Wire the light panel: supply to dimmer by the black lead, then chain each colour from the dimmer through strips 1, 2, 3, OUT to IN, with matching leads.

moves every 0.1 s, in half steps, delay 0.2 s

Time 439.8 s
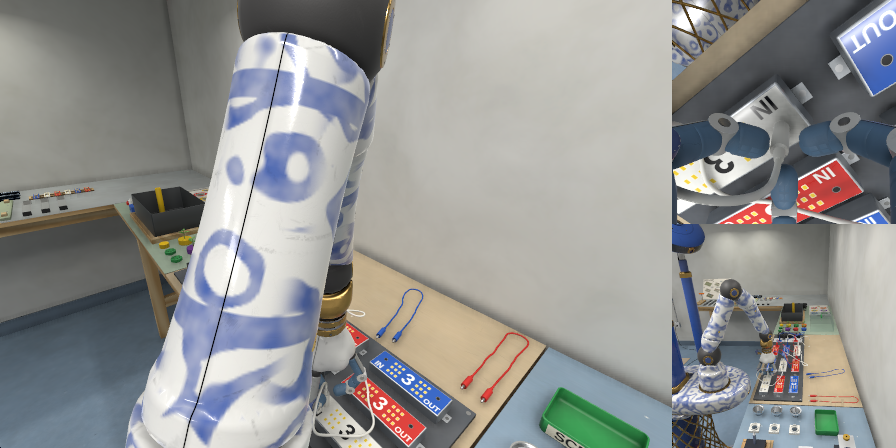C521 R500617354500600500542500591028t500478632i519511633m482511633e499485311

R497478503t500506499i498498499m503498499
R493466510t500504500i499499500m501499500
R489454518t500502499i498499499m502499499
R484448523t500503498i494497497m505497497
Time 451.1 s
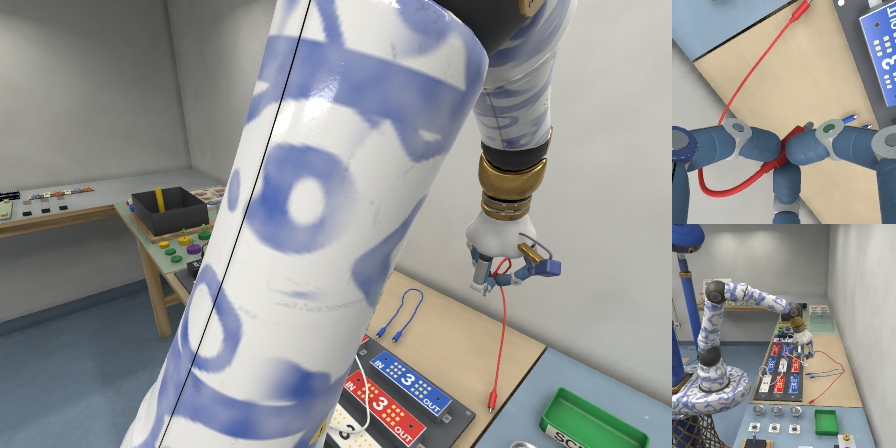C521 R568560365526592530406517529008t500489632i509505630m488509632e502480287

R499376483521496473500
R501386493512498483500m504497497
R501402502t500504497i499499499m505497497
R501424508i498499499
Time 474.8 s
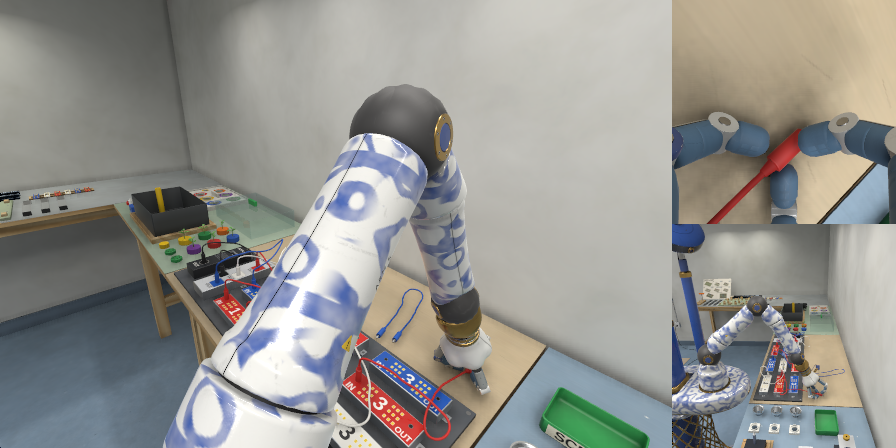C521 R574628381537588529589476460021t500481632i516509632m484510632e517506333

hold
R502512499500500500500i500500501m498499502
Rt500498502
Rm497498502
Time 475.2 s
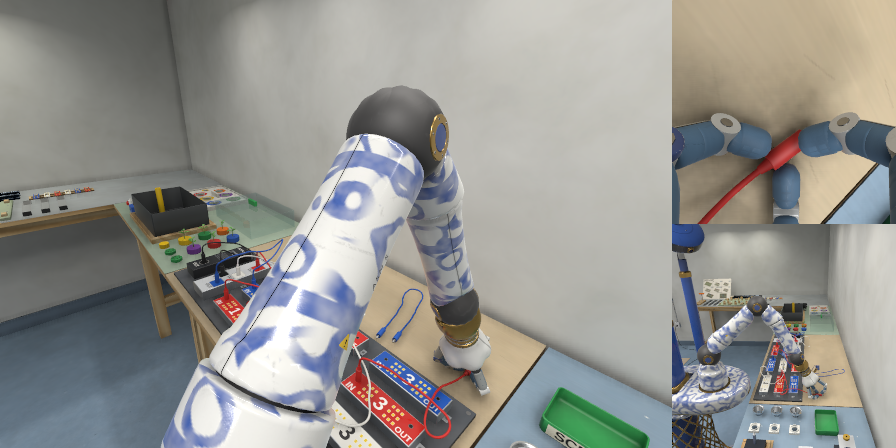C521 R574628381537588530589477460020t500482631i516509632m485510631e517506333

Rt500501502i498499501m499498502
Rt500503502i496498501m502497502
R502514499m502497501
Rt500504501m503497501
Rt500504500m499499500
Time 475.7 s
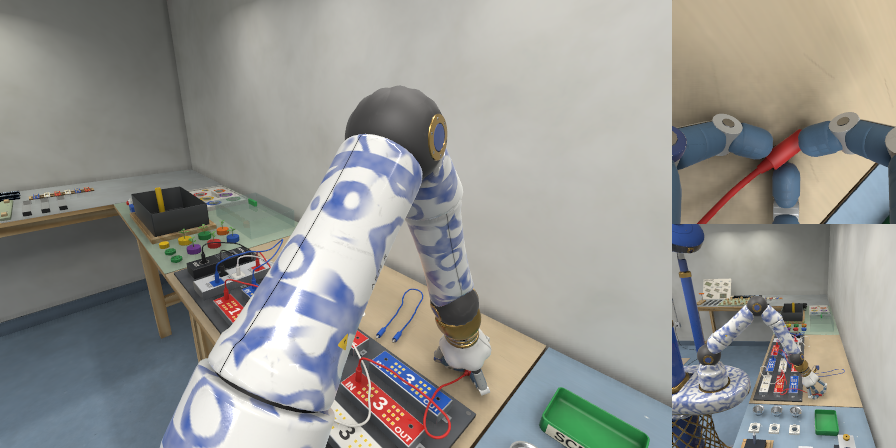C521 R574628380537588530589476460017t500485632i516509632m487509632e516506333

Rt500499500i495498500
Rt500500499i498499499m501498499
R500516500t500502498i495497497m505496497
Rt500505497i492496496m508494496
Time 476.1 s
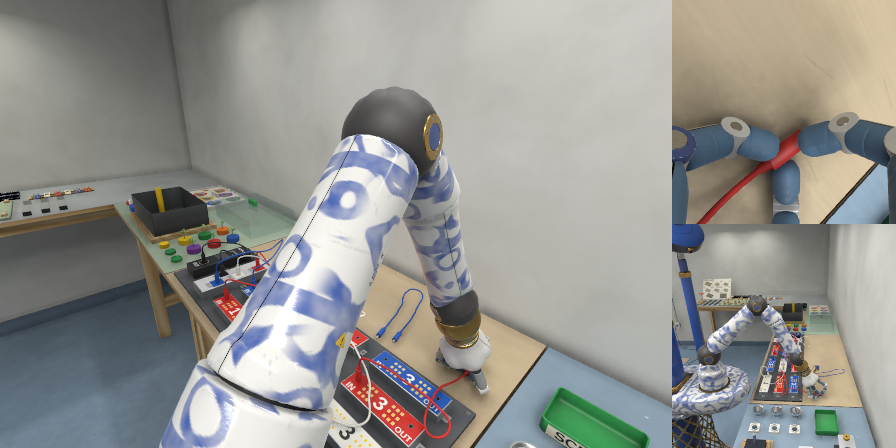C521 R574628381537588530588476460015t500487632i516509632m488509632e516506334

Rt500506497i491495496m508494495
Rm507493495
hold
Ri498499501
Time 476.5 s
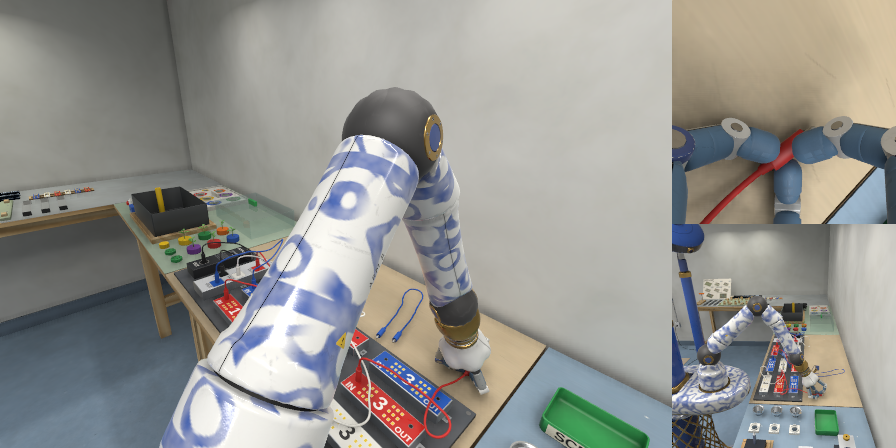C521 R574629380537588529588476460009t500489631i510506627m490509631e516506334

hold
hold
R503502501
R503492501t500503498i501501503m505493496
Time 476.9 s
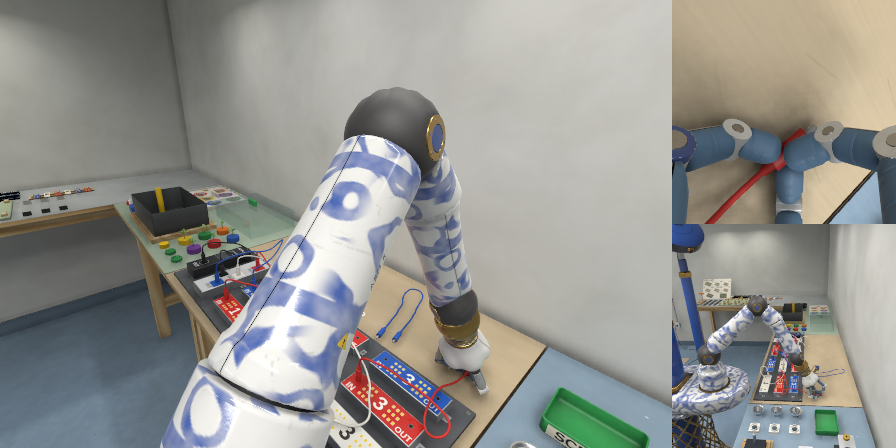C521 R574629380537588529588476460007t500489631i508505626m490510631e516506333

R503480501
R502470499t500502498i503502503m504494496
R502468499t500501499m502496498
R500470500
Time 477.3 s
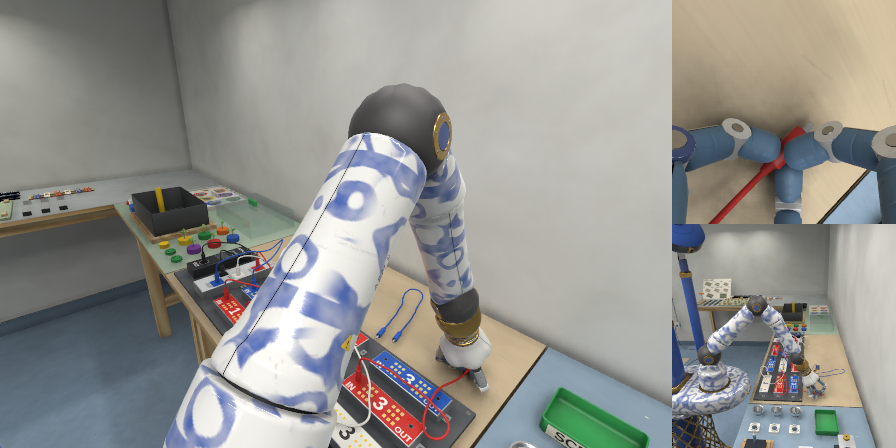C521 R574626381537588529588476460007t500488631i508505627m490509632e517504330

R500480500i501500501
Rm502497498
hold
hold
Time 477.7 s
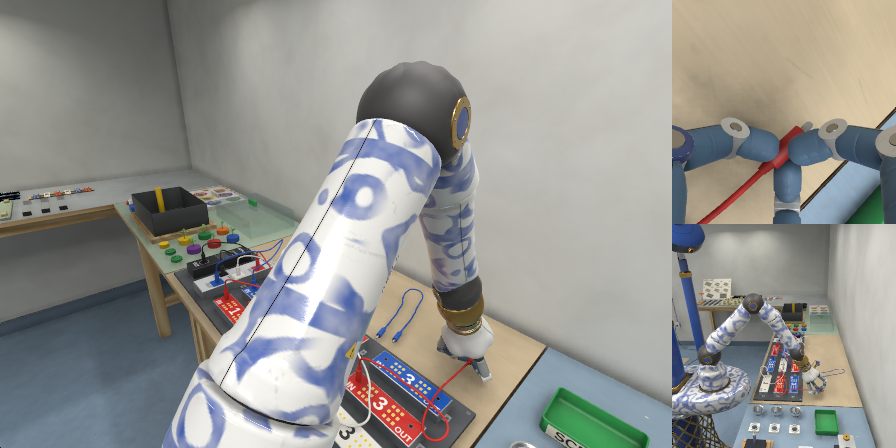C521 R574621380537588529588476460009t500488632i510506629m490509632e519501326

R495484509491488495500
R492466517481474487500i499499499m502498498
R488444527470456478500
R483432534460446474500
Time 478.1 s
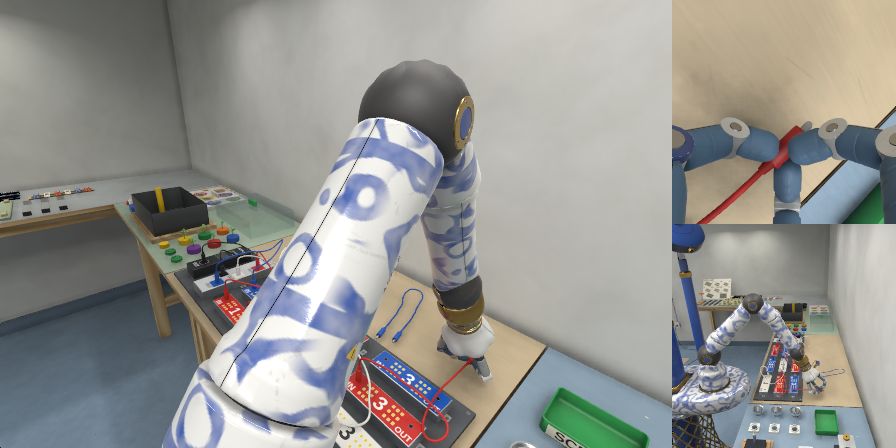C521 R574619382538588528590472466009t500488632i510506629m490509632e519500324

R472428539452440471500i499499499m503497498
R457434541448436473500t500503498i498499498m504497497
R437444541445432474500
R425456538443434475500t500504499i498498499m505497498
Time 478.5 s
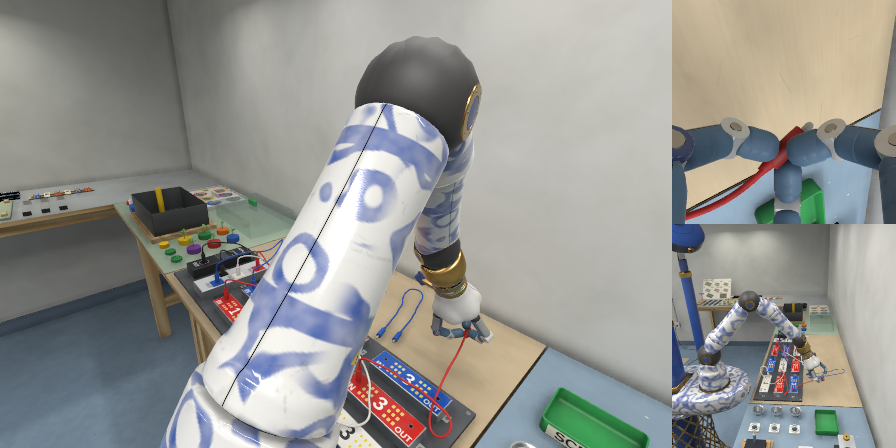C521 R568604390547587516585451520008t500488632i509505627m490509632e516497322

R418460537442434478500i499499500
R415462536441436481500
R414472523437438482500t500504498i499499500m505495497
R413484511436440485500
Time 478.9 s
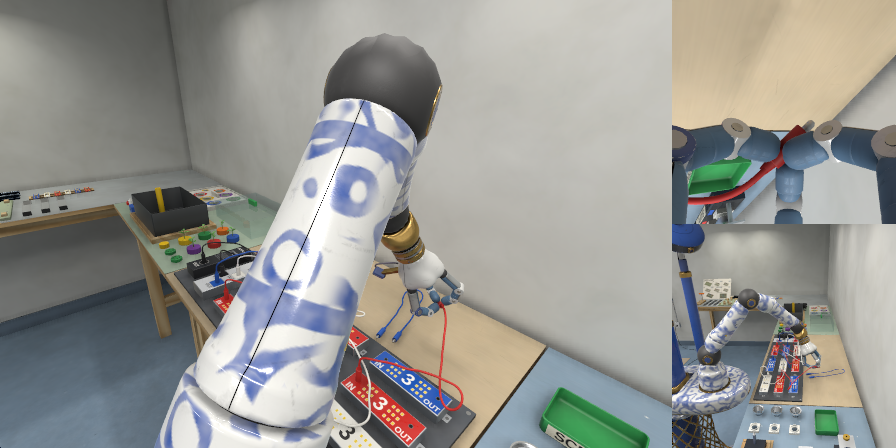C521 R554596396555584506559457568006t500489632i508504626m491510633e509497327

R409498497433440487500e473520536
R408510485432442491500
R405526479433444493500
R407538483438452495500t500505497i499500501m504494496
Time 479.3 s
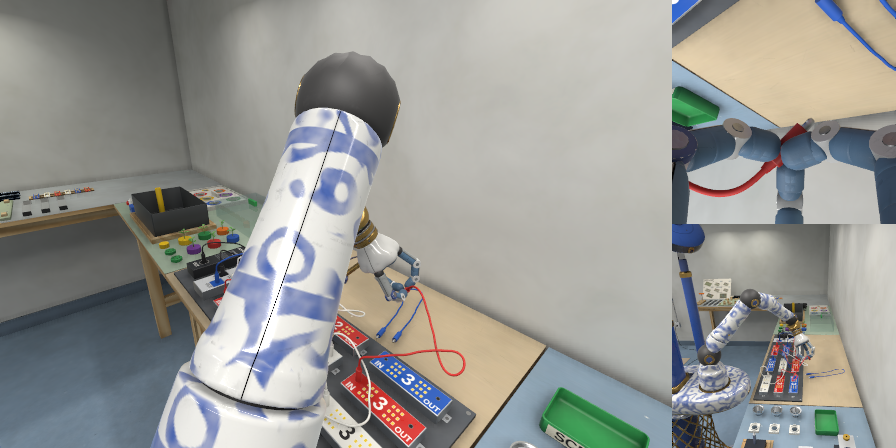C521 R536593397563577494519493598005t500489632i507503626m492510633e503501334

R424560492459470497500
R446578502482488499500
R469574505496498500500t500503498i501501502m502494497
R485554505
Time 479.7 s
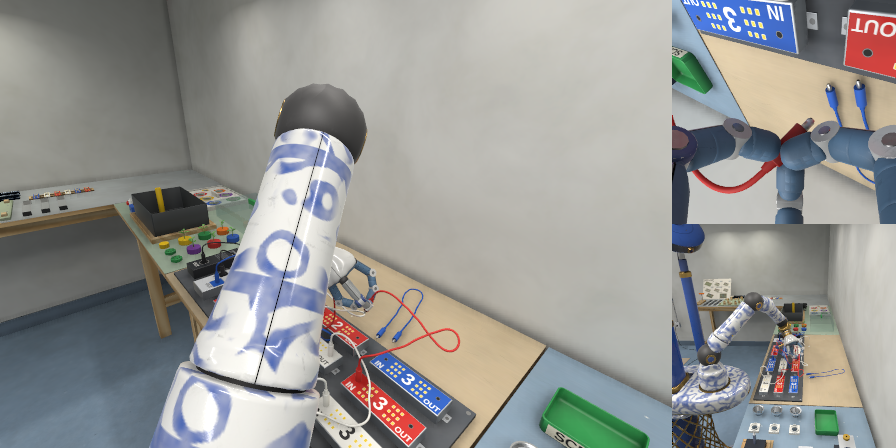C521 R519602395569571486491528595005t500489633i507503627m491510633e496510344

R496528500
R499510498
hold
hold
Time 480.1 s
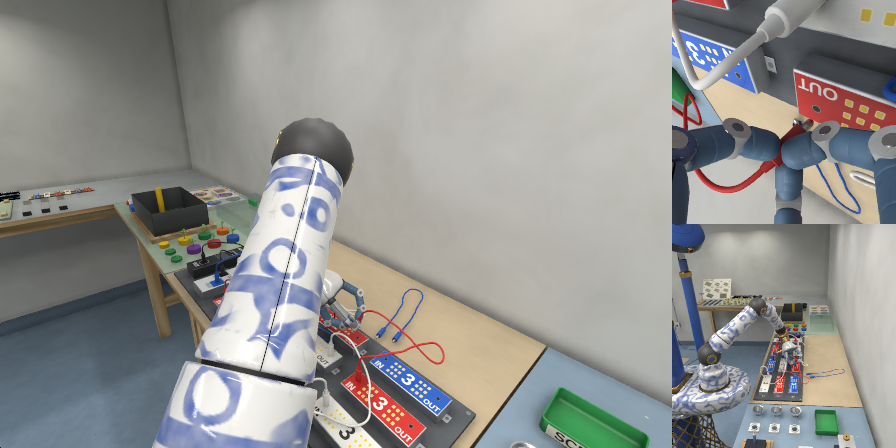C521 R516612396569571485491529595006t500488633i507503627m491509633e495514348

hold
hold
R505506498502508499500
R509512496504514498500
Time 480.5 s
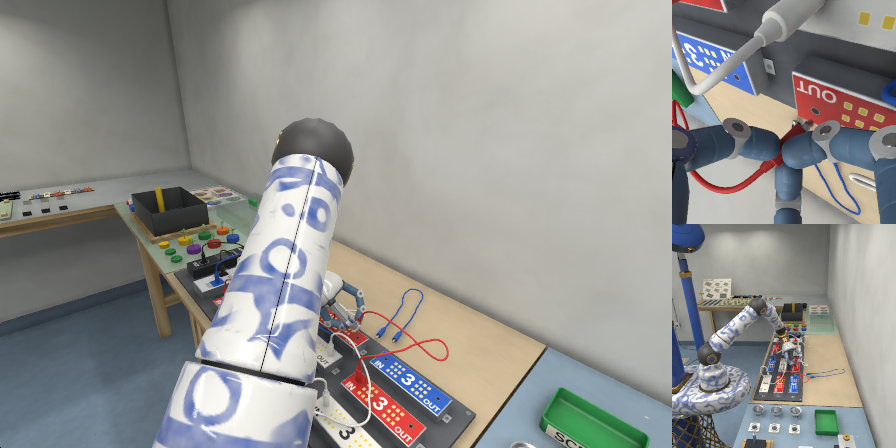C521 R516612396569571485491529595006t500488633i508504628m490509633e495514348

R507514497504512498500
R504510500
R505508502
R508506503
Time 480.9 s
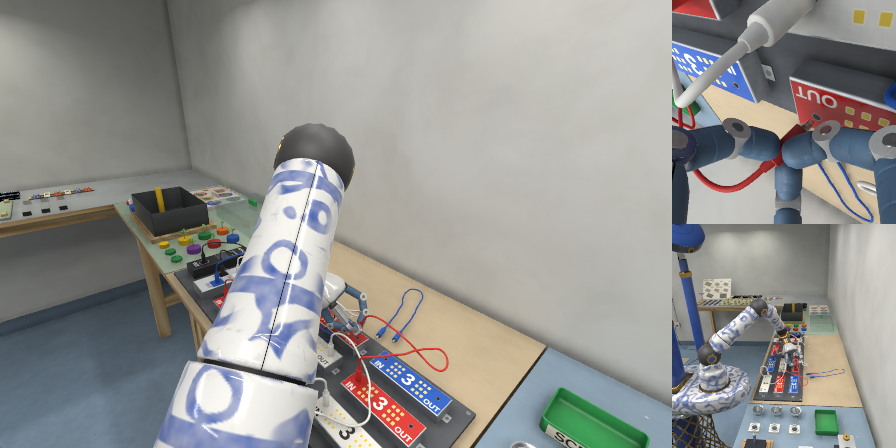C521 R517614395568571482498527596006t500488633i508504628m490509633e495516349

R507506501
R505506502501500502500
R503506501502500505500
R498504501505500511500
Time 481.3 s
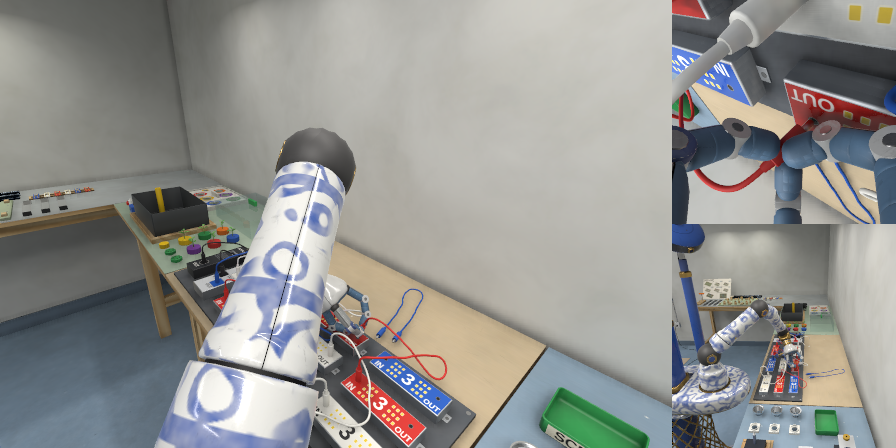C521 R518616395568571482498527596006t500488633i508504628m490509633e496517350

R496504500507500516500
R496504502507500521500t500505497m505495496e531484482
R498504501505498515500i499500500m506495496
Rt500506497i500501501
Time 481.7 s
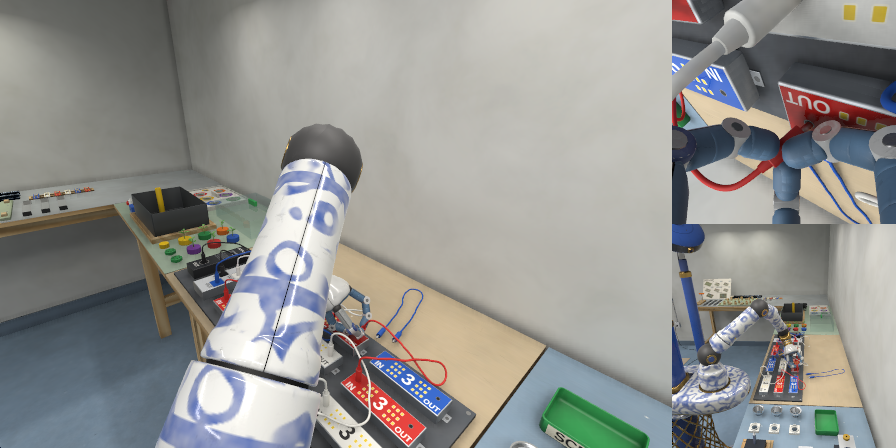C521 R518617396562577485496523597007t500488633i508504628m489508633e500514347

Rm507496495
Rt500506496
Ri500500501
R496502502t500507495i500499500m508495494
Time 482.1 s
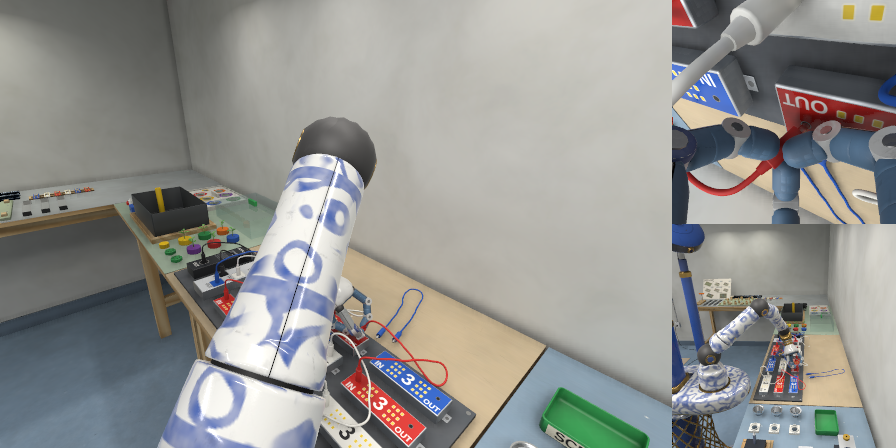C521 R518617396558580486494521598007t500488633i508504628m490508633e501514346

R493502503i499498499m509494493
R489502505501500502500t500508495i498498499
R485504507502500504500m509493493
R486504504i499500501
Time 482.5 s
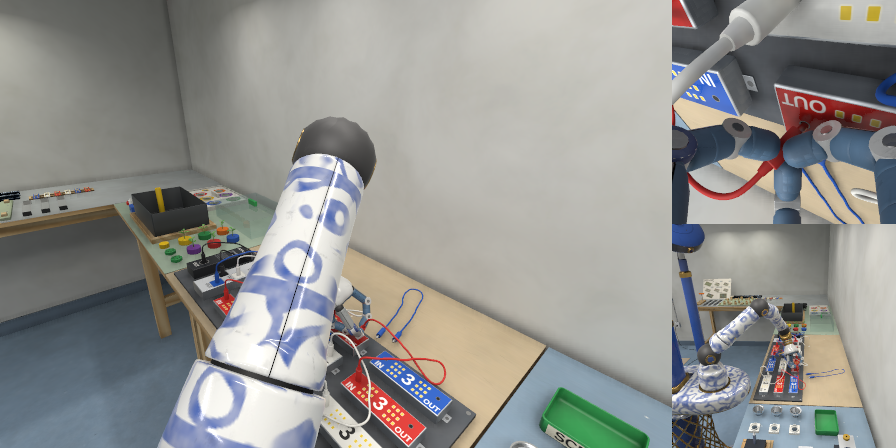C521 R517617396558580486494521598006t500489633i507503628m490509633e501514346

R490504502501500502500
R496506502
R500506500
R502506499i497499498m509489492
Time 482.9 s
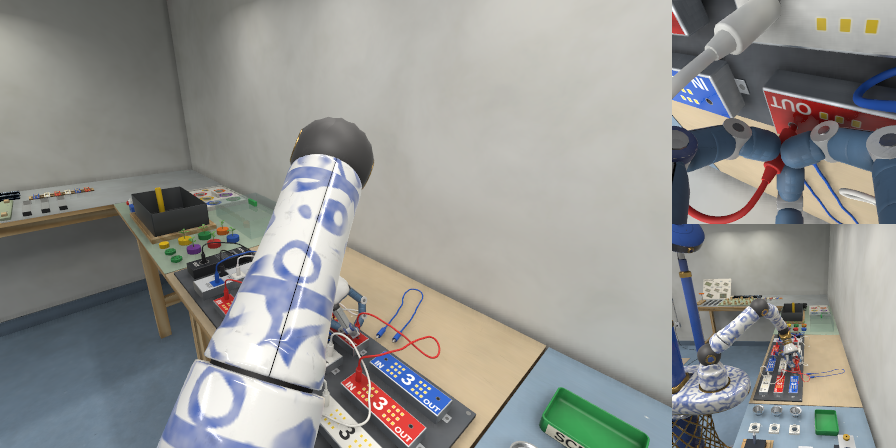C521 R515617397557581487494520598006t500489633i507503629m491511633e501514347

R502506499
hold
hold
hold
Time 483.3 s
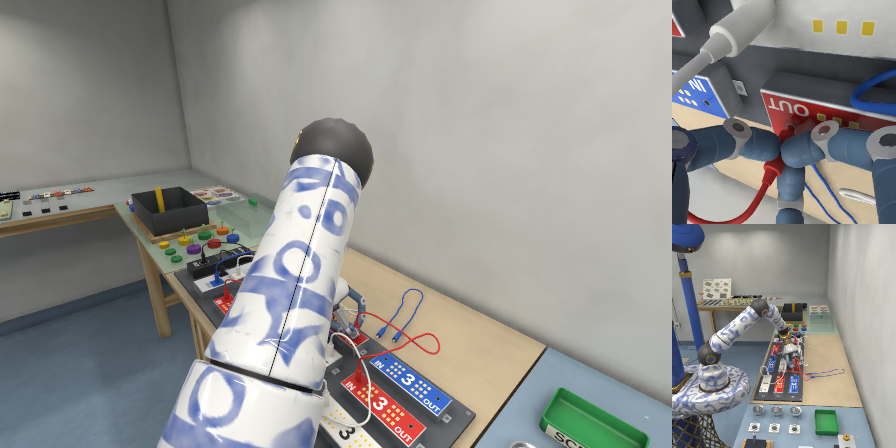C521 R515617397557581487494520598006t500489633i507503628m491510633e501514347

hold
hold
R502504499
hold
R502504499499500498500
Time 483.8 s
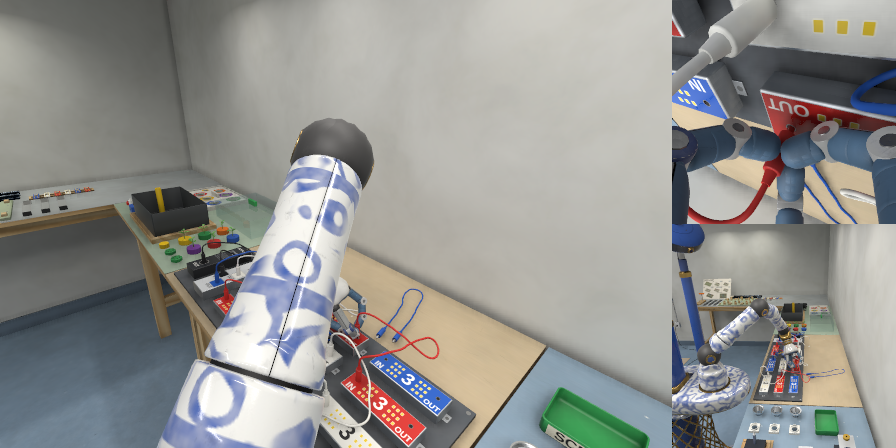C521 R516618397557581487494520598006t500489633i507503628m491510633e501514347

R502506499
R502508499
hold
hold
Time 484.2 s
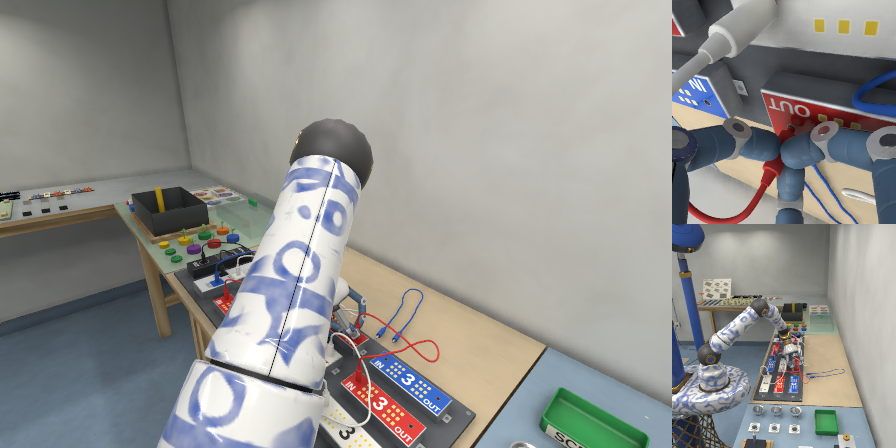C521 R516618397558581487494520598006t500489633i506503628m491510633e501514347

hold
hold
Ri499499500m509490492
hold
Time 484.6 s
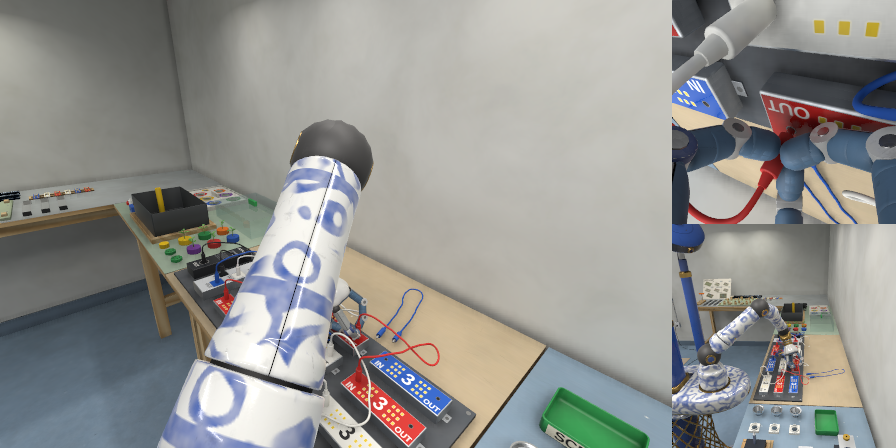C521 R516618397558581487494520598005t500488633i506503627m491510633e501514347

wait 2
R501504497
R503504497497500499500
hold
R502506499t500509494i500499501
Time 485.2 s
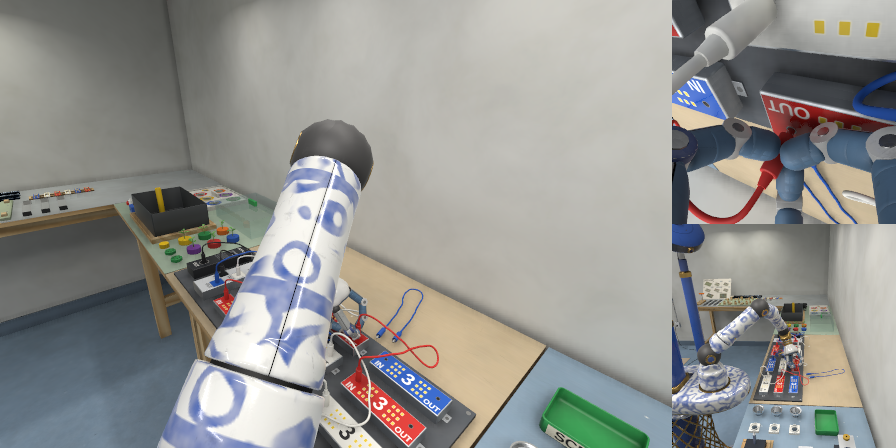C521 R516618396558581487494520598005t500489633i506503627m491510633e501514347

R502508499
hold
R500508500
hold
